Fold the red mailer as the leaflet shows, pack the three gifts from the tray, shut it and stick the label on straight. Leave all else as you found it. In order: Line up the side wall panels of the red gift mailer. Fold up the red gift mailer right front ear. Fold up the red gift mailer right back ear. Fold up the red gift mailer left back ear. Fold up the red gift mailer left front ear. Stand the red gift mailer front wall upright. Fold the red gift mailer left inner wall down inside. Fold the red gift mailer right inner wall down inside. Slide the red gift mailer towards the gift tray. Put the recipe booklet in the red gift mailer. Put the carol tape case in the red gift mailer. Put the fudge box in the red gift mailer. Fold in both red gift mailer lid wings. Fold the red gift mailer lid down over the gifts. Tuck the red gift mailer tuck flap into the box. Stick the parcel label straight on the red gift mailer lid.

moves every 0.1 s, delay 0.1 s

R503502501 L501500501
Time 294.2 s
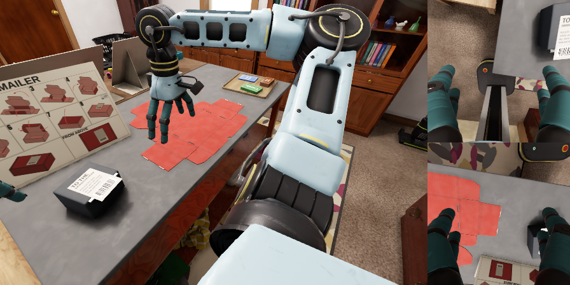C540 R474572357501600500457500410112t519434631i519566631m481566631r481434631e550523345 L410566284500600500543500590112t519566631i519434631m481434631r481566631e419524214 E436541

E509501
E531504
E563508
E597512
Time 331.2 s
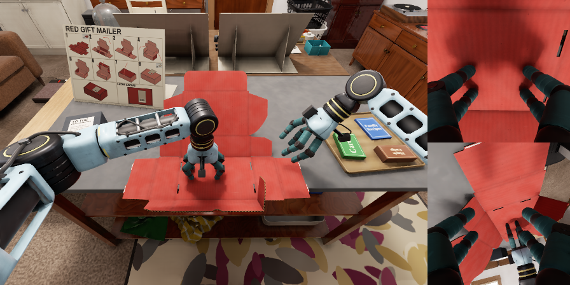C548 R555609344443582493480478404061t519461632i519539631m481539631r481461631e611574276 L492628334500600500400500499062t518539631i519461631m481461631r481539631e423572300 E500549

R493543533499506507500
R481533523500504504500
R472520511500503502500 Lr500501501
R469510502
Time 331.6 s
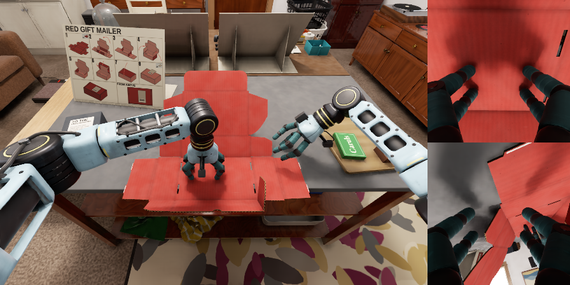C548 R553622354435575495477473406061t519461632i519539631m481539631r481461631e603580282 L492628334500600500400500499062t518539631i519461631m481461631r481539631e423572300 E500549

R477504498
Li500494501
hold
Lm500499500
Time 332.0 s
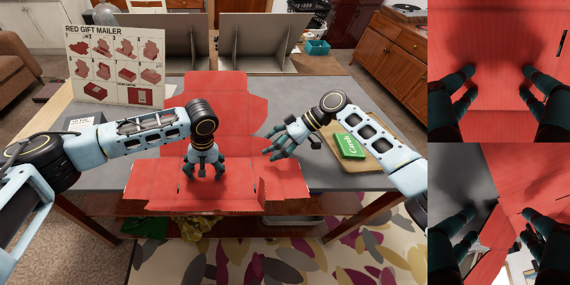C548 R546623354435575496476474407061t519461632i519539631m481539631r481461631e600582283 L492628334500600500400500499062t518539631i519461631m481461631r481539631e424572300 E500549

hold
R499500498t499500499 Li500493500
R500494488
R501487477
R497481470e524491479
R491479469500499499500
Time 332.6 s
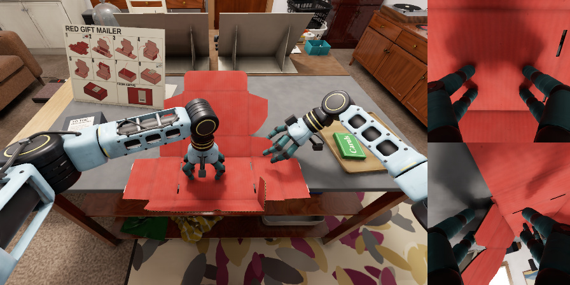C548 R546621351435576496476474407061t518461631i519539631m481539631r481461631e604582280 L492628334500600500400500499062t518539631i519461631m481461631r481539631e424572300 E500549

R482480473500497496500
R474481478501494492500r500502500
R468486487502491487500
R464491494503488482500 Lt501501501
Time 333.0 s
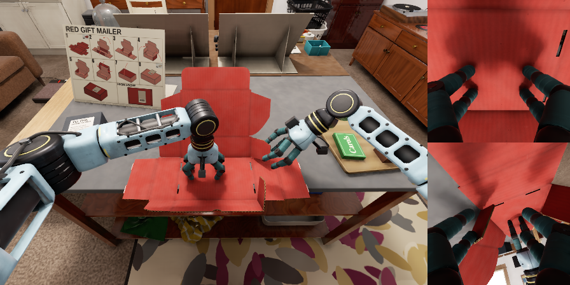C548 R541614341438579495477476406061t518461631i519539631m481539631r481459631e609579276 L492628334500600500400500499062t518539631i519461631m481461631r481539631e423572300 E500549

R463500500504486477500r500503500 Li500494501
R464509503506485473500
R467518503507486471500
R471525504508487471500 Lm500499501r500501500
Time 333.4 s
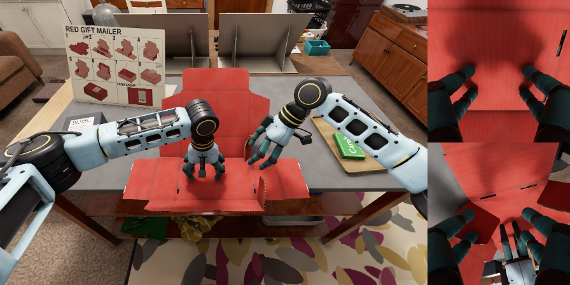C548 R530613340461592491487485402061t518461631i519539631m481539631r481461631e599577287 L492628334500600500400500499062t519539631i519461631m481461631r481539631e424572300 E500549

R476527504509488473500
R482527506509489477500
R489520505506493484500
R495510504r500499500 Li500494501
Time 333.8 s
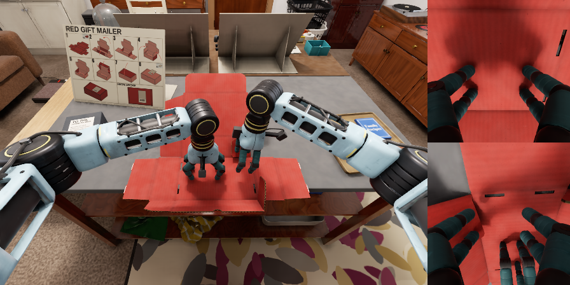C548 R522621341493600497499497400061t518461631i519539631m481539631r481463631e585576296 L492628334500600500400500499062t519538631i519461631m481461631r481539631e424572300 E500549

R499485502 Lt500502500
R500461501 L500512497
R499444500501503500500r500498500e499472509 L499499496
R498442499500509500500e500464509 L499483495m500499500
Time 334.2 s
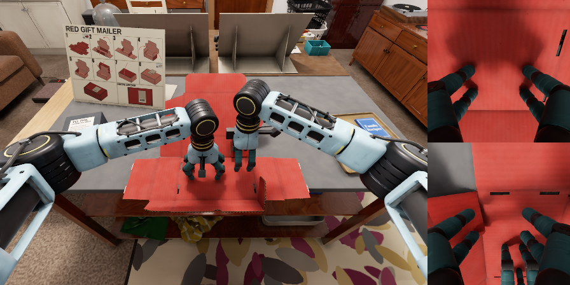C548 R521618342500600500501500400061t518461631i519539631m481539631r481463631e582573298 L492628334500600500400500499062t519539631i519461631m481461631r481539631e424572300 E500549

R496459495500524500500e500469507 L498464495
R493479490500539500500e499476505 L496447495t500499500i500502500r500499500
R491496487500551500500e498487503 L493440495i500505499m500501500
R490503487499555500500 L490440496501502499500
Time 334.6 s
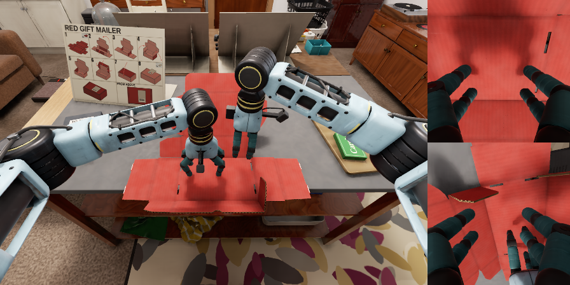C549 R520602341500600501478501403061t518461631i519539631m481539631r481461631e583563299 L491618332500600500400500499068t519540631i519456632m481460631r481540631e422568300 E500549

R490505488499556501500 L479452499503512495500
R490505488499555501500 L466468502505525490500
R489505488500555500500 L456484505508535486500
R489507488500554500500 L451494506509540484500
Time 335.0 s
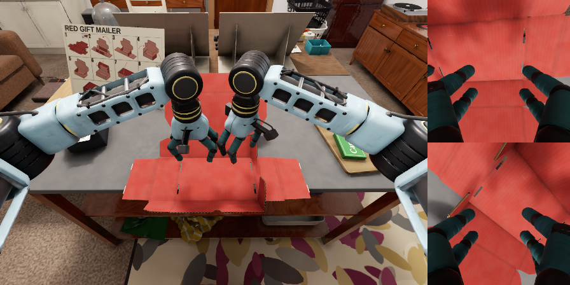C549 R516603337500600500422500437061t518461631i519539631m481539631r481461631e582563300 L485600332506600503401506512063t519539631i519461631m481461631r481539631e414562298 E500549

R490519490500547500500 L450500507510542483500e444506460
R491534492500536500500 L450501507510542483500e451503459
R493549495500522500500 L450501508511542483500
R494555497 L451501509511542483500
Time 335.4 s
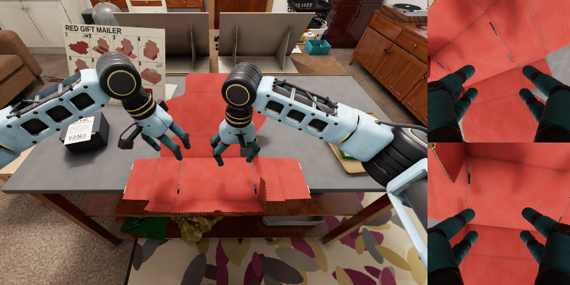C549 R513608333500600500400500490061t518461631i519539631m481539631r481461631e580568300 L469598335529596506421520558062t519539631i519461631m481461632r481539631e395564285 E500549

R497550498 L451504510511542482500
R499538499 L454509512510539482500
R500527499 L466524519508526485500
R501520499 L480540526505512488500
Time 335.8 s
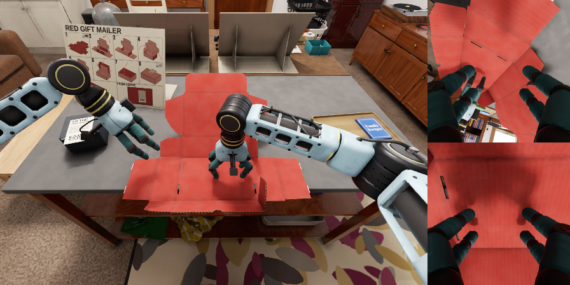C549 R511625333501600500400501499061t518461631i519539631m481539631r481461631e579575298 L452599338550586498464523590062t519539631i519461631m481461632r481539631e386566275 E500549

R501513499 L492552532501501490500
Ri500501500 L498555533500497491500
L509548527499496493500
Rt501500501 L519537519500496496500
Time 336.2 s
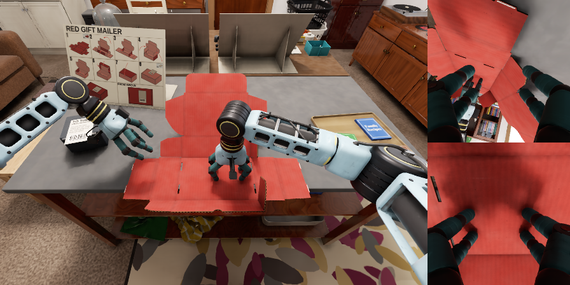C548 R511628334500600501400500499061t518461630i519538631m481539631r481461631e579577298 L447614349562578495477525594062t519539631i519461631m481461632r481539631e391573278 E500549

Ri500502501 L528522509e513508509
Rm500500501 L531511502501498500500e507503506
Rr500501501e501499500 L524504499
Rt501500501
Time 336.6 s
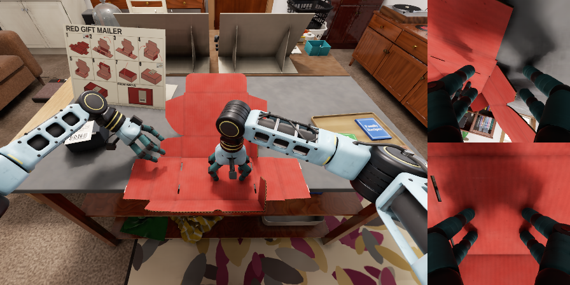C548 R511628334500600500400500499061t518461631i519538631m481539631r481461631e579577298 L454623353566575497475526593062t519539631i519461631m481461632r481539631e396577282 E500549

Ri500503501
hold
L501501500
L501500498500500501500
L499494491498502506500
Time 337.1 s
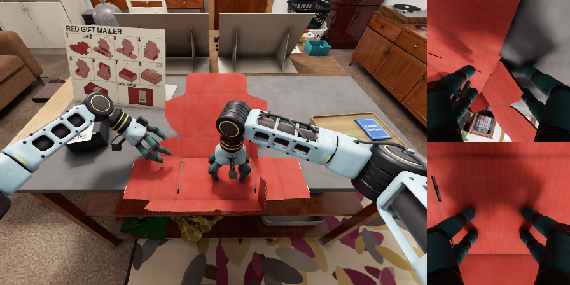C548 R511628334500600500400500498061t519461631i519538631m481539631r481461631e579576299 L457623353566575497474526593062t519539631i519461631m481461632r481539631e396577282 E500549

L498487483497503510500
Rr500501500 L502480476497503510500
Ri500504501 L509477473
L518477475500503505500
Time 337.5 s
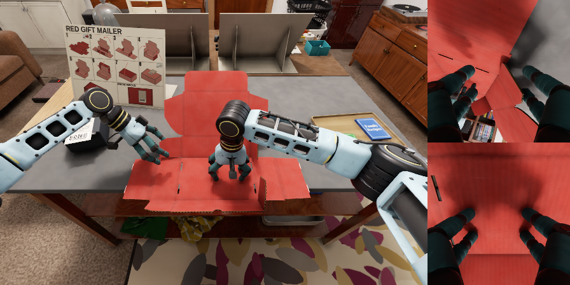C548 R511628334500600500400500498061t519461631i519538631m481539631r481461631e579576298 L457619348559581494474525593062t519539631i519461631m481461632r481540631e394575281 E500549

L526479480501505507500
L533485488502509512500
L537492496503511516500
Rt501499500 L538501501505513520500r500498500
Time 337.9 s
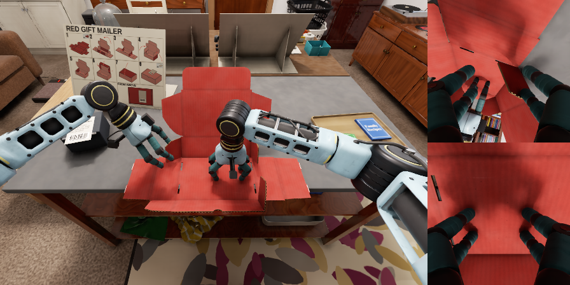C548 R511628334500600500400500498061t519461631i519538631m481539631r481461631e579576299 L464612341551586493476522595062t519539631i519461631m481461632r481540631e393572282 E500549

Ri500505501 L536509502506514523500
L533519502507514524500
Rr500501500 L529525501508513524500r500498500e541492526
L523529503509511522500
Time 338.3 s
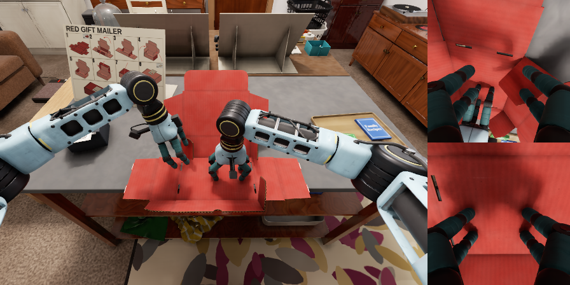C548 R511628334500600500400500498061t519461631i519538631m481539631r481461631e579576299 L475614341526596492488512599062t519539631i519461631m481461632r481539631e406570293 E500549

L517528504509510520500
Rm500499500 L511522504506507513500
Ri500505500 L506510503503503507500r500501500
Rt500498501 L502484501
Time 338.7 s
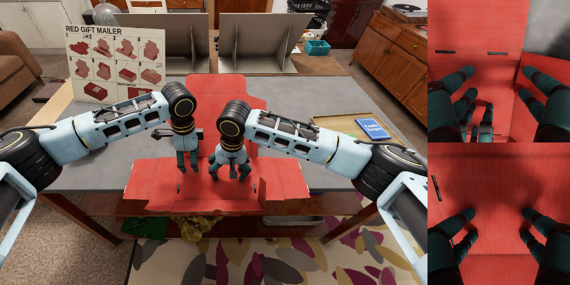C548 R511628334500600500400500498061t519462631i519539631m481540631r481461631e579576298 L481623342502600499498501600062t519539631i519461631m481461632r481537631e418569299 E500549

L499459500
L495443497501500498500r500503500
L488443492501501494500
Rm500499500 L473460482503502487500
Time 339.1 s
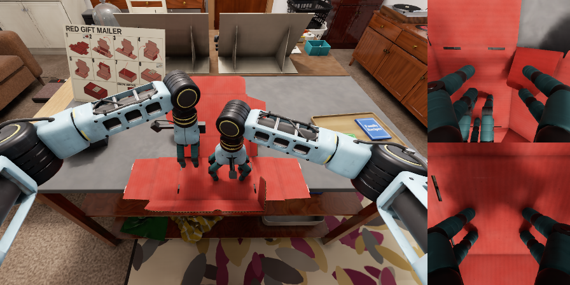C548 R511628334500600500400500498061t519461631i519539631m481539631r481461631e579576298 L482612342501600501499499600062t519539631i519461631m481461632r481538631e418564300 E500549

L457480471505502479500e427501457
Rm500498500 L446495463506502474500r500499500
L442501460507502472500r500499500
Rt500497500 L442503459507503472500
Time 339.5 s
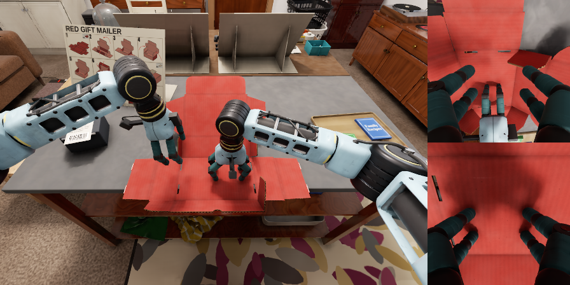C548 R511628334500600500400500499061t519462631i519539631m481540631r481461631e579576298 L470602334522597507500493600062t519539631i519461631m481461632r481539631e397564288 E500549

Ri500506501r500499500 L445506459506503473500
Rr500500501 L453518461505502478500
Rr500501500 L464533464503501484500
L476548468502501492500
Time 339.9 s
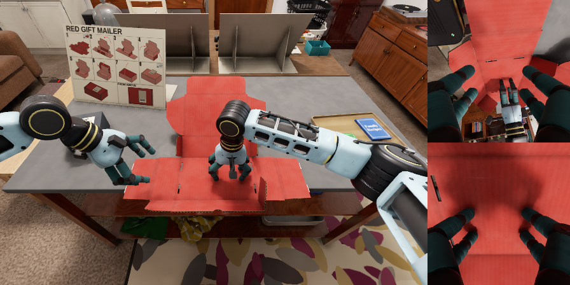C548 R511628334500600500400500499061t519461631i519538631m481539631r481461631e579576299 L452603320551585514500484599062t519539631i519461631m481461632r481539631e375560255 E500549

Ri500507501r500501500 L487555472
Rt500498501 L500552477
L511543484
Ri500507501 L522527493
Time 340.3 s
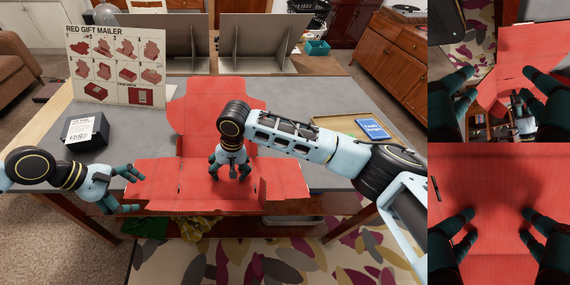C548 R511628334500600500400500499061t519461631i519538631m481539631r481461631e579576299 L446620310557580515499482598062t519539631i519461631m481461632r481539631e373555243 E500549

R502511499500500500500 L527513500500500500500
L521504502
Ri500508500
hold
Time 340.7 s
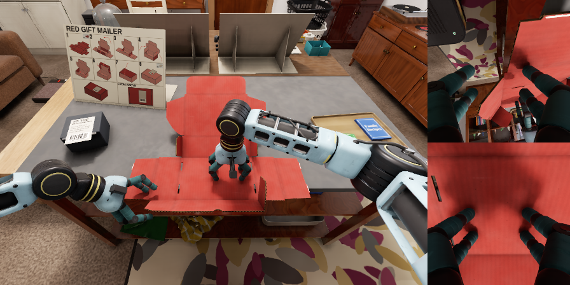C548 R511628334500600500400500499061t519461631i519538631m481539631r481461631e579576299 L454627309558580515499482598062t519539631i519461631m481461632r481539631e374560247 E500549

hold
hold
hold
Rt500498500 L502501501
Rr500500501 L503502502
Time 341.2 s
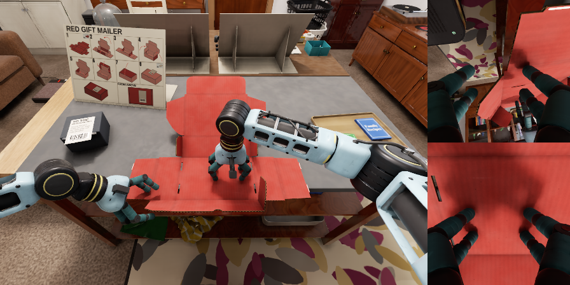C548 R511628334500600500400500499063t519461631i519540631m481539631r481461631e579576299 L454627309558580515499482598062t519539631i519461631m481461632r481539631e374561247 E500549

hold
Ri500505501m500499501
hold
hold
L500490510
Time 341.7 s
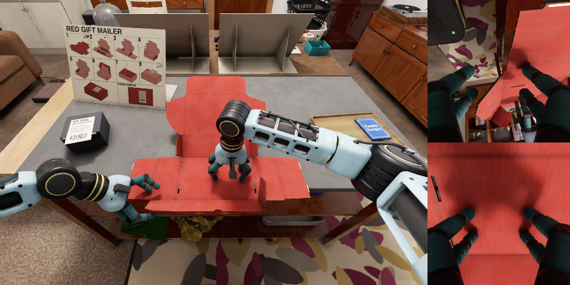C548 R511628334500600500400500499063t519461631i519540631m481539631r481461631e579576299 L455627309558580515499482598062t519539631i519461631m481461632r481539631e374561248 E500549

Ri500504500 L500480520
L504473528
L510475530
Ri500503500 L519477527500499503500e510509530
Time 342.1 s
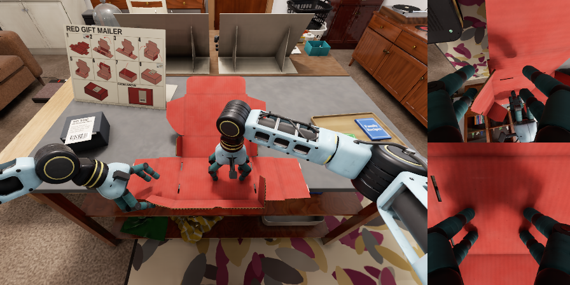C548 R511628334500600501400500499063t519461631i519540631m481539631r481461631e579576299 L455620316557580515499482598062t519539631i519461631m481460632r481539631e374562250 E500549

L527480523500498507500m500501499e514510537
L534484515500497513500e519510544
L539490507499497517500
Ri500503501 L541497501500496521500
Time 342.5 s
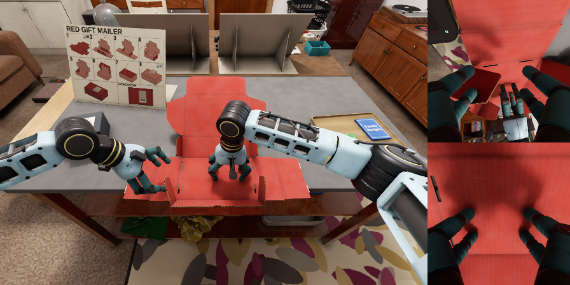C548 R511628334500600501400500499063t519461631i519540631m481539631r481461631e579576299 L464614323549586515499483598062t519539631i519461631m481460631r481539631e379566262 E500549

Ri500502501 L540505498500496523500
L537512496500495524500m500501500
Rr500500499 L533517493500495525500
Rm500500499r500500499 L527521492500495524500
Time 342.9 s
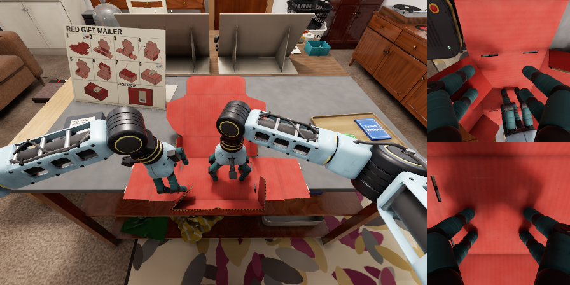C548 R511628334500600501400500499063t519461631i519540631m481539631r481461631e579576299 L476616322524596516499483599062t519539631i519461631m481462631r481539631e392570281 E500549

Rt500499501r500501500 L521523492501496521500
Ri500501500r500500501 L513519494501498514500m500499501
L507509495
Rm500501501 L502484497
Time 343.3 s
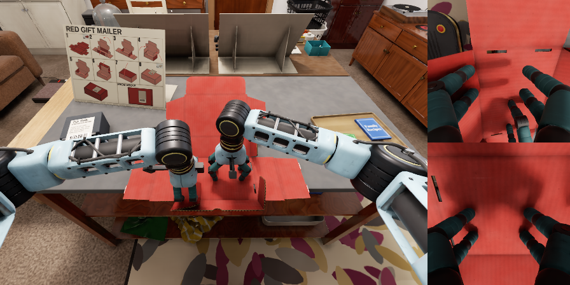C548 R511628334500600500400500499063t519461631i519541631m481538631r481461631e578576299 L482622320501598518499482598062t519539631i519461631m481463631r481539631e407573293 E500549

R501508499 L501460498500499500500
R502497499i500500501 L503443497500497499500m500497500
R502482499 L506442491500492497500m500497500e507473510
R503464501i500499500 L514459475500478492500m500499500e504476508
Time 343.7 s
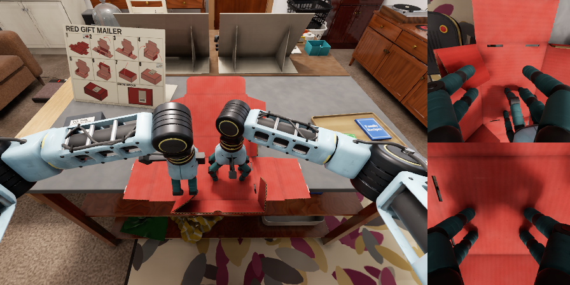C549 R511628333501600500400501499064t519460632i519541631m481539631r481461632e579576298 L483608319501598518497482598062t519539631i519461631m481462631r481539631e408569294 E500549

R504450502t500501500 L522479457501463486500e506485506
R507445505t500501499 L529495445501453482500e513498507
R513446509501500499500 L532503443501449480500
R525458517503500498500i500499500 L536513450502449480500e533507512
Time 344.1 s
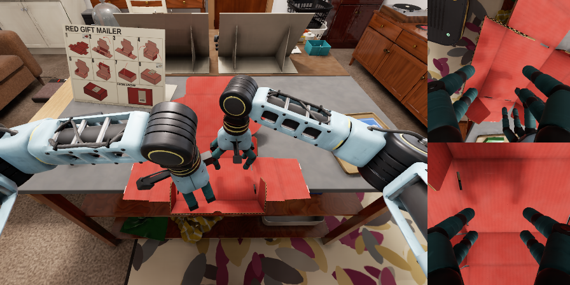C549 R513611335500600500400500499063t519461631i519540631m481540632r481461632e580570299 L491600305508597522454484587062t519539631i519461631m481461631r481539631e411563297 E500549

R536472524505500496500 L540523459503450481500e546508513
R545489529507500495500 L544533469506453484500e555505515
R547499529508501494500 L546541478507455486500e565506511
R534503520 L547545483509457487500e573502506
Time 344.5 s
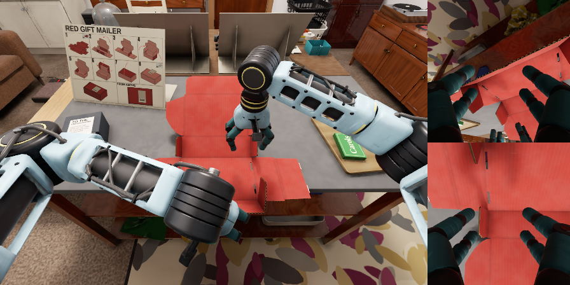C549 R525601343504600506400504499062t519461631i519539631m481540632r481461632e585563299 L504608292512593534411495545062t519539631i519461631m481461631r481539631e425566301 E500549

R517503510 L544544486509460488500e571498501
L531531490507472491500e552496498
L515517494e526496498
hold
